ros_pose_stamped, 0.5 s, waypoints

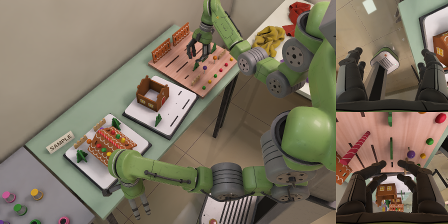R 494 -408 90, 10 33 -94, -96 29 0, 24, tips 18 -20 147, 18 20 147, -18 20 147, -18 -20 147. L 460 336 136, 0 0 -100, 74 -67 0, 126, tips 18 74 147, 18 -74 147, -18 -74 147, -18 74 147. Base. Camera 236 586 1100, 21 -52 -83, -92 -38 0
right_pose: {position: {x: 0.4936, y: -0.4079, z: 0.0905}, orientation: {x: -0.585, y: 0.792, z: 0.103, w: 0.142}}
right_gripper: {position: 0.0238}
right_thumb: {thumb_x: 0.0183, thumb_y: -0.0196, thumb_z: 0.1466}
right_index: {index_x: 0.0184, index_y: 0.0202, index_z: 0.1469}
right_middle: {middle_x: -0.0184, middle_y: 0.0196, middle_z: 0.1467}
right_ring: {ring_x: -0.0184, ring_y: -0.0202, ring_z: 0.1467}
left_pose: {position: {x: 0.4600, y: 0.3364, z: 0.1357}, orientation: {x: 0.914, y: 0.405, z: -0.001, w: 0.001}}
left_gripper: {position: 0.1261}
left_thumb: {thumb_x: 0.0184, thumb_y: 0.0740, thumb_z: 0.1466}
left_index: {index_x: 0.0184, index_y: -0.0741, index_z: 0.1465}
left_middle: {middle_x: -0.0184, middle_y: -0.0741, middle_z: 0.1465}
left_ring: {ring_x: -0.0184, ring_y: 0.0741, ring_z: 0.1465}
base: {forward: 0.0000, left: 0.0000, turn_left: 0.000}

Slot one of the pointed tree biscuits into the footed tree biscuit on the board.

right_pose: {position: {x: 0.4942, y: -0.4057, z: 0.0759}, orientation: {x: -0.585, y: 0.793, z: 0.105, w: 0.138}}
right_gripper: {position: 0.0149}
right_thumb: {thumb_x: 0.0183, thumb_y: -0.0146, thumb_z: 0.1466}
right_index: {index_x: 0.0184, index_y: 0.0142, index_z: 0.1469}
right_middle: {middle_x: -0.0184, middle_y: 0.0147, middle_z: 0.1467}
right_ring: {ring_x: -0.0184, ring_y: -0.0152, ring_z: 0.1467}
